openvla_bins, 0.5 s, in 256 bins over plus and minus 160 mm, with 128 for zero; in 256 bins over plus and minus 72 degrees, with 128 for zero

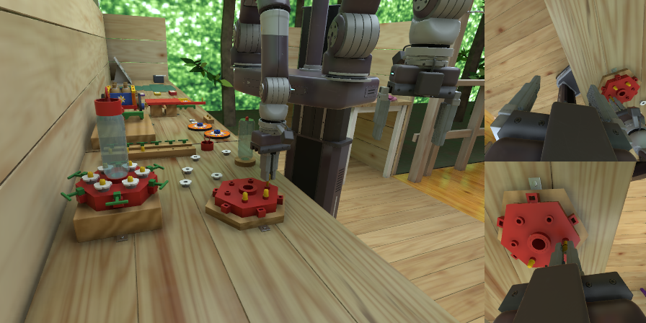R 70 36 785, -4 93 37, 87 -14 47, 10. L 308 -49 537, -4 93 36, -98 -11 18, 94. Base. Camera 405, 4 -93 -37

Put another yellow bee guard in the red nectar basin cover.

127 143 134 128 128 128 1 128 128 128 128 128 128 255 128 128 128
